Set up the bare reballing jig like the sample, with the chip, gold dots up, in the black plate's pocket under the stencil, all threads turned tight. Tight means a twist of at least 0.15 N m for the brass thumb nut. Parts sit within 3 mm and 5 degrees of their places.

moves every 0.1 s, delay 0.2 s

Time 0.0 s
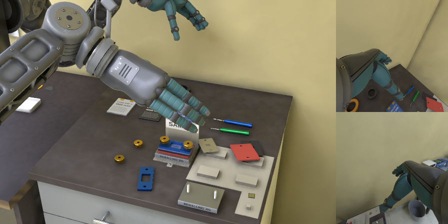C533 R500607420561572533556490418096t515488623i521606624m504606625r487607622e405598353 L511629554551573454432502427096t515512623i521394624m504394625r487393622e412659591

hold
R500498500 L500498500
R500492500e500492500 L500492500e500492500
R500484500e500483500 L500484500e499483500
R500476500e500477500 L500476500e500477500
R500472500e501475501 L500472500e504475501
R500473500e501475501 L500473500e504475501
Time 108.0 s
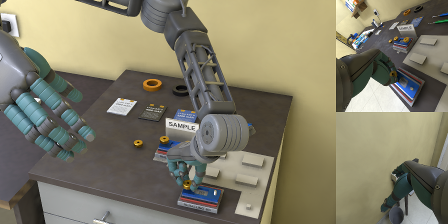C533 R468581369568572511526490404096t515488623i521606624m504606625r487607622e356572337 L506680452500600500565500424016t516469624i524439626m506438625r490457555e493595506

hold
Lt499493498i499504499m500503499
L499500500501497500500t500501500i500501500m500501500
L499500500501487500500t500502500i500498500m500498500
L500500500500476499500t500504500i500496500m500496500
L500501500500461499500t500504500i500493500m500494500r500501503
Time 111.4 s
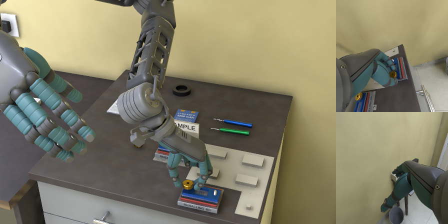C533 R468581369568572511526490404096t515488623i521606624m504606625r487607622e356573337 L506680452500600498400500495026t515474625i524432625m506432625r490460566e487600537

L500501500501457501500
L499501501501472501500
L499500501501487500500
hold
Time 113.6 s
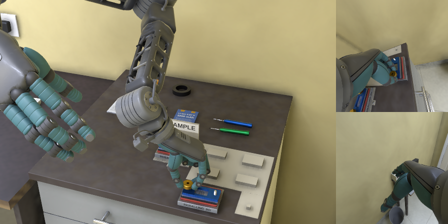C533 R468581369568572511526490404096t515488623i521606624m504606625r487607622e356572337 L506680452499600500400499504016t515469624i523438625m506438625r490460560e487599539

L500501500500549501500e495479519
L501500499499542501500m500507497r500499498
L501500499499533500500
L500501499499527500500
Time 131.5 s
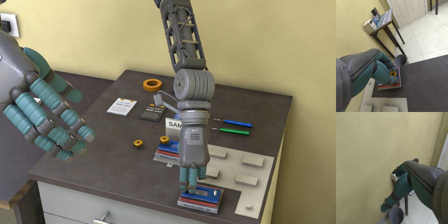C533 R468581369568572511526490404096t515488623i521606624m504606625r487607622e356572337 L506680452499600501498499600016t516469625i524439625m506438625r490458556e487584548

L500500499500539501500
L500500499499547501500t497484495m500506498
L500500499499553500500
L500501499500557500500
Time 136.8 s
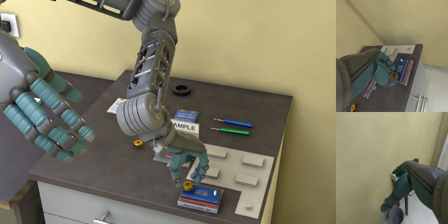C533 R468581369568572511526490404096t515488623i521606624m504606625r487607622e356572337 L506677452499600500412499452026t514474625i524433625m506433625r490460566e488606528

Lm500510500
Lt500494500i500505500m500504500
L500501500t500495500i500505500m500505500
L500503500t500499500i500501500m501500500
L500505500500501500500t501490496i499505498m500506498r500500499
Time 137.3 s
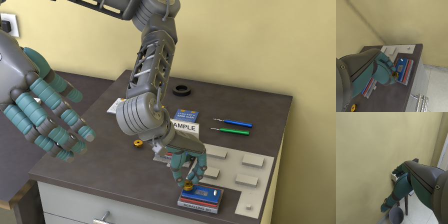C533 R468581369568572511526490404096t515488623i521606624m504606625r487607622e356572337 L506677452499600500412499452014t515468625i524438625m506440625r490460566e488606528

L500506500500502500500t500498500i500501500m500501500r500500501
L499506500500504500500t501489497i499506499m500504499r500500499
L498506500500513500500t502479492i499510497m500508497r500500497
L498507500500524500500t504470485i498515494m499512494r500500497e501490516
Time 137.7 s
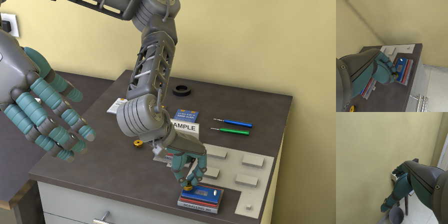C533 R468581369568572511526490404096t515488623i521606624m504606625r487607622e356572337 L506678452499600500411499454006t515464624i523441625m506443624r490460566e487606528

L498507500500537500500t503475489i498510496m499510496r500500497e500483526
L500506502500546500500t504482492i498508496m500502499r500500497
L500506503500551500500t505487496i498505498m501498502
L500506503501552500500t505491497i499503499m501496502r500500497
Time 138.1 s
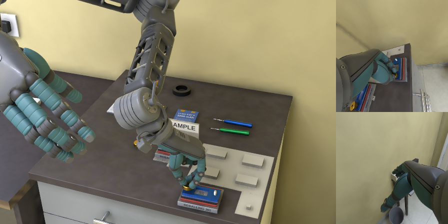C533 R468581369568572511526490404096t515488623i521606624m504606625r487607622e356573337 L505678451500600500400500490000t511460623i524443625m505451621r490460563e488602534

L501507503501552500500t504495498i500502499m500495502r500499497
L501507503500551500500t503497499i500501500m500495502
L501508502500545500500t503498500r500499498e496484515
L501508502500538500500t502493498i499502499m500498501r500499499e501485505
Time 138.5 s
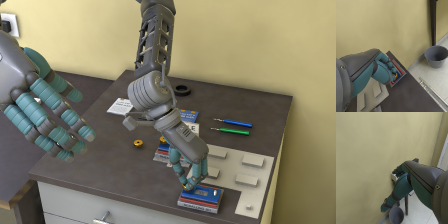C533 R468581369568572511526490404096t515488623i521606624m504606625r487607622e356572337 L505678452499600500419499558002t513462623i523443624m506447622r490459559e485594548

L501509502500534500500t503487496i499505498m500501500e503487500
L501509502500530500500t502486495r500499499
L501509502500526500500t502485495i499506498m500502499
L501509501500524500500r500499499
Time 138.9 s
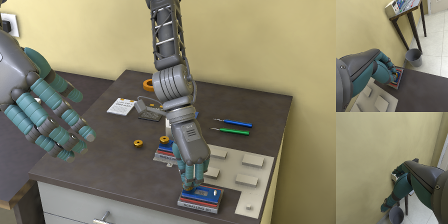C533 R468581369568572511526490404096t515488623i521606624m504606625r487607622e356572337 L505678452499600500460499592003t515462623i523443624m506447622r490458557e484587552

L501509501500523500500
L501509501500524500500i499506498
L501509501500526499500
L501509500500527499500t500487496i499505499m500499501e502516491
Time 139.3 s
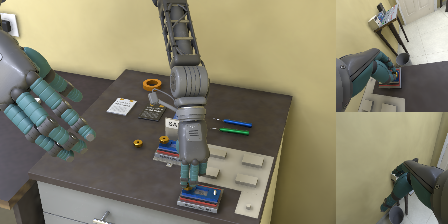C533 R468581369568572511526490404096t515488623i521606624m504606625r487607622e356572337 L506678452498600501491499600002t516462623i524443624m506448622r490457556e486584550

L500509500500528500500t500488496e501522490
L500510500500535500500t498489496e503522484
L500510500500544500500t498490497i499504499m500499501e507519474
L500510500500550500500t497492497m500498501e511517463
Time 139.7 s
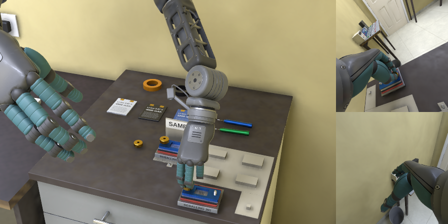C533 R468581369568572511526490404096t515488623i521606624m504606625r487607622e356572337 L506678452499600501524499597002t519462624i524442625m506448622r490457556e487588548

L500510500500552500500t497493498i499503499e511515457
L500510500500552500500t496494498m500498501e510513454
L499510500500552500500e508510453
L499510501500546499500t494492498e506508458
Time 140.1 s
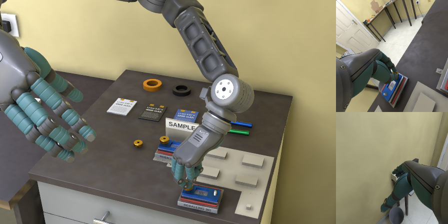C533 R468581369568572511525490404096t515488623i521606624m504606625r487607622e356572337 L506678452499600501583501556003t521462624i523441625m506446623r490457556e490594535

L499510501500536499500t494491497i500506499m500501500e503505468
L499510501500522499500t494490496m500501499
Lt494491496
L499510502t494493497i499505498m500499500
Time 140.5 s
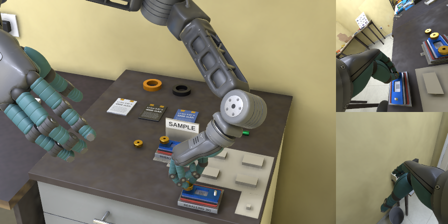C533 R468581369568572511525490404096t515488623i521606624m504606625r487607622e356572337 L507678452499600500600501506004t522462624i523441625m506446624r490457556e493596520

Lt494492497
L500510502500501499500t495490496i499505498m500500501
L499510502500508499500t495486495i499508498m500503499
L499510502500519499500t496482493i499511497m500505498
L499510502500526499500t496481493
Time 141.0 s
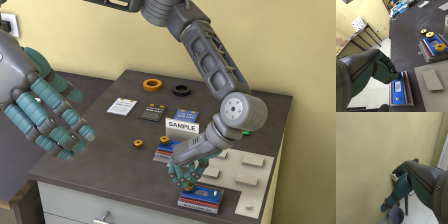C533 R468581369568572511526490404096t515488623i521606624m504606625r487607622e356572337 L507678452499600501600501498004t522462623i523440625m506446623r490457556e493596518

L499510502500528499500t496483493
L499510502500520499500t495485494i499510497m500499500
L499510502500510499500t495488496i499508498m500497501
Lt494491496i500507498m500496501
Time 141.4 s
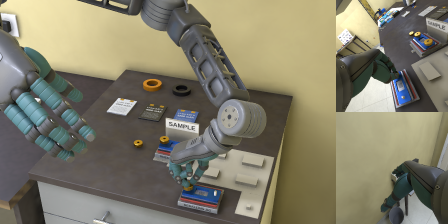C533 R468581369568572511526490404096t515488623i521606624m504606625r487607622e356572337 L507678451499600501596501474001t522461623i523440625m506450622r490457556e493596512

Lt493492497i500506498m500497501
Lt494493497i500506499m500498501
L500506502t495496498i500504499m500497501r500501501
L500502501500500500500t496504500i500499500m500492502r500502504
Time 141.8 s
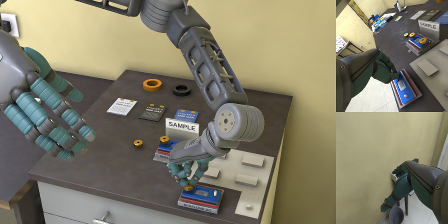C533 R468581369568572511526490404096t515488623i521606624m504606625r487607622e356572337 L506678451499600501592501462003t521461623i523440625m506447622r490457556e493596510

L500499500t497511501i501494500m500488502r500502508
L501496500t498513502i501492501m500489502r500500507
L500493500t499510501i500493501m501490502r500501506e502493501
L500491500m500497500
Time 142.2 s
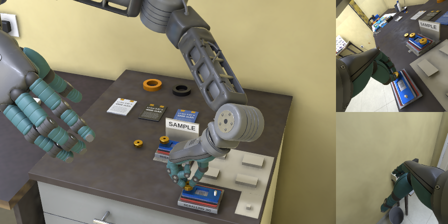C533 R468581369568572511526490404096t515488623i521606624m504606625r487607622e356573337 L506678451499600501592502462006t516462623i523441625m506442624r490458559e493596510

L500490500t500501500i500499500
L500490500m500501500
L500491500
L500493499
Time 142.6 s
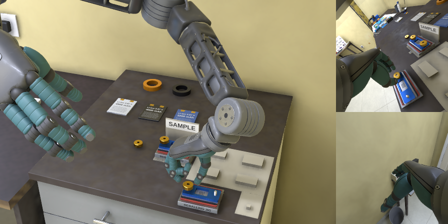C533 R468581369568572511526490404096t515488623i521606624m504606625r487607622e356572337 L507674451499600501592501462026t515474624i523433626m506432625r490460566e494594511

L500496499
hold
hold
L500500500
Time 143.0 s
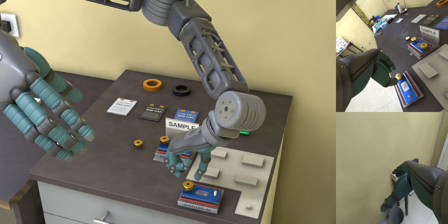C533 R468581369568572511526490404096t515488623i521606624m504606625r487607622e356572337 L506671451499600501592501462026t515474624i524433625m506433626r490460566e494593512

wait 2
L495498508497493495500t500504500i500496500m500496500
L490496517492484489500
L484496528487475485500
L480497534484469484500
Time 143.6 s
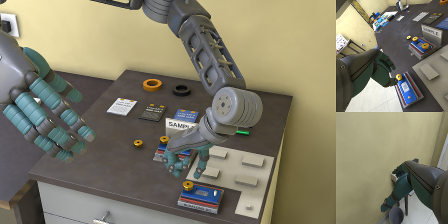C533 R468581368568572511526490404096t515488623i521606624m504606625r487607622e356572337 L505671452504600498594496467029t515475624i524431625m506431626r490460566e494592515

L477498536483466486500
L476498537484464490500
L476499538486463497500
L477500538488463504500
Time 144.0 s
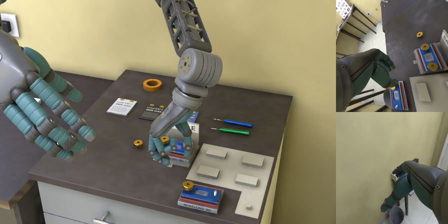C533 R468581369568572511526490404096t515488623i521606624m504606625r487607622e356572337 L498669466529595485595473513034t515478624i524429625m506429626r490460566e487586548

L479502538490462507500
L479503537491462508500
L480504536495463512500e464479530
L482506535498465518500
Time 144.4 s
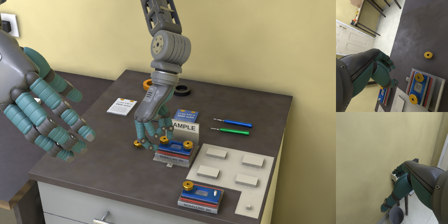C533 R468581369568572511526490404096t515488623i521606624m504606625r487607622e356572337 L489670481533594487574483564034t515478624i524429625m506429626r490460566e470577571

L485509532500466521500
L486513530502468521500
L489516523502476517500
L493517515501485511500
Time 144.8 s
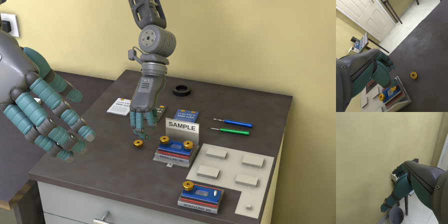C533 R468581369568572511526490404096t515488623i521606624m504606625r487607622e356572337 L481673496513599497536498593034t515478624i524429625m506429626r490460566e458569581

L498511507501493505500
L500505502
hold
hold
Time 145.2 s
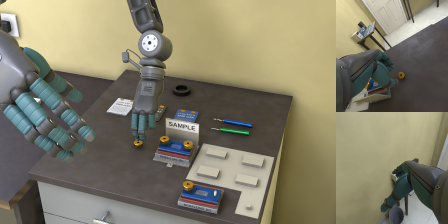C533 R468581369568572511526490404096t515488623i521606624m504606625r487607622e356572337 L478678501499600501517500599034t515478624i524429625m506429626r490460566e456568582

L500499500500500500500
hold
L500500500
hold
hold
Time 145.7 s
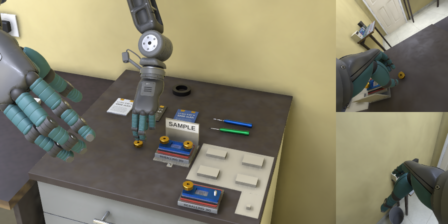C533 R468581369568572511526490404096t515488623i521606624m504606625r487607622e356572337 L478678501499600501517499599034t515478624i524429625m506429626r490460566e456568582

L496505500
L493510501
L490516501
L491518501
L494517501
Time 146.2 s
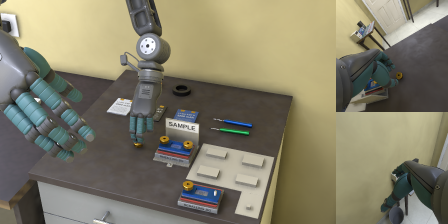C533 R468581369568572511526490404096t515488623i521606624m504606625r487607622e356572337 L477681502499600501517499599034t515478624i524429625m506429626r490460566e457569581

L498513501
hold
L501502500
hold
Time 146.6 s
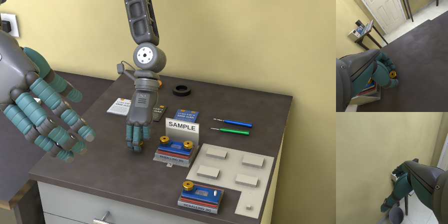C533 R468581369568572511526490404096t515488623i521606624m504606625r487607622e356572337 L474687502499600501517499599034t515478624i524429625m506429626r490460566e460571580

hold
Lt500494500i500505500m500505500
hold
Lt500494500i500505500m500505500
L500501500t500495500i500506500m500505500
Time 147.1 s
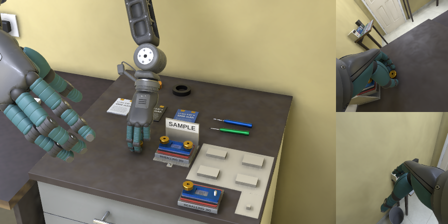C533 R468581369568572511526490404096t515488623i521606624m504606625r487607622e356572337 L475687502499600501517499599032t515477624i524430625m506429625r490460566e460572579

Lt500496500i500505500m500505500
Lt500496500i500506500m500505500
Lt500500499i500506500m500501500
Lt500494498i499503499m500502499
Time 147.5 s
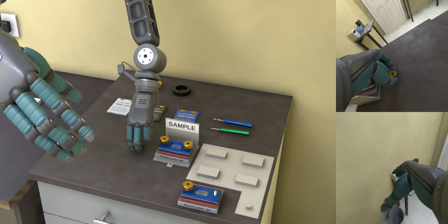C533 R468581369568572511526490404096t515488623i521606624m504606625r487607622e356572337 L475687502499600501517499599020t515471625i524436626m506435625r490460566e460572579

Lt501488497i499504498m500504498r500500497
Lt502483495i498505497m500506497
Lt502485496i499507498r500500497
Lm499507497r500500497
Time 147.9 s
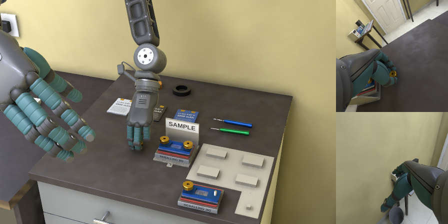C533 R468581369568572511526490404096t515488623i521606624m504606625r487607622e356572337 L475687502499600501517500599017t515470624i524438626m506437625r490460566e460572579

L500500500i499508498r500500497
L499498500
L499496500r500500497
L500493500
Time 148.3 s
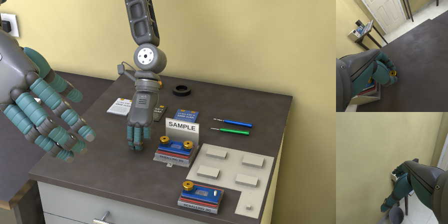C533 R468581369568572511526490404096t515488623i521606624m504606625r487607622e356572337 L475687502499600501517500599016t515469624i524438626m506438625r490460561e460572579

L501491500
L500490500t501486496r500499498
L500490500
L500490499
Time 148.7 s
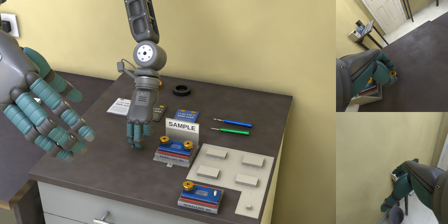C533 R468581369568572511526490404096t515488623i521606624m504606625r487607622e356572337 L475685502499600501517499599016t515469624i524438626m506438625r490460559e459570580

L500491499r500499499
hold
L500498500
L500500500499500500500r500499499
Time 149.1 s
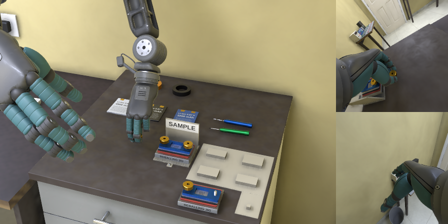C533 R468581369568572511526490404096t515488623i521606624m504606625r487607622e356572337 L475681502499600501517499599016t515469624i524438626m506438625r490459557e457569581

hold
hold
hold
L504491495500494500500
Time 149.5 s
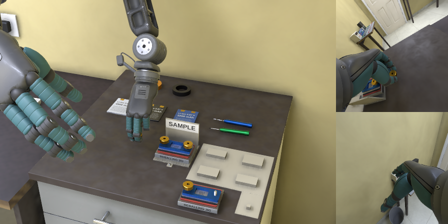C533 R468581369568572511526490404096t515488623i521606624m504606625r487607622e356572337 L475680502499600500517500599016t515469624i524438626m506438625r490457556e456568582

L508483490500488500500
L510483488500485500500
L510490488500484500500
L510494488500484500500
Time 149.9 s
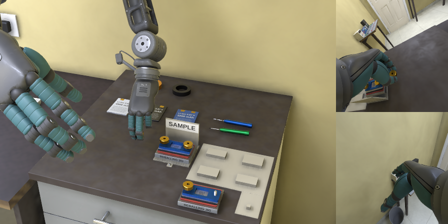C533 R468581369568572511526490404096t515488623i521606624m504606625r487607622e356572337 L476678500499600500512500599016t515469624i524438626m506438625r490457556e456567582

L510494488500485500500
L510494488500485500500
L510495488500484500500
L510496487500483500500
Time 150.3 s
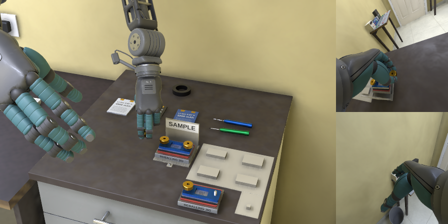C533 R468581369568572511526490404096t515488623i521606624m504606625r487607622e356572337 L480674495499600500487500599016t515469624i524438626m506438625r490457556e457565581

L510496487500483500500
L512496486500482500500
L516496483500477500500
L519496479500472500500
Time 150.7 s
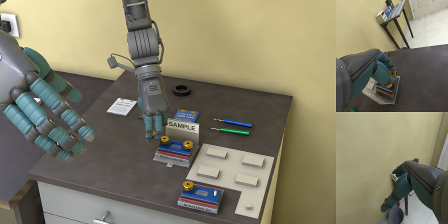C533 R468581369568572511526490404096t515488623i521606624m504606625r487607622e356572337 L484672490499600500465499594016t515469624i524438626m506438625r490457556e457569581

L521496475500468500500
L523497473500465499500
L524497472499464499500
L524498472499463499500
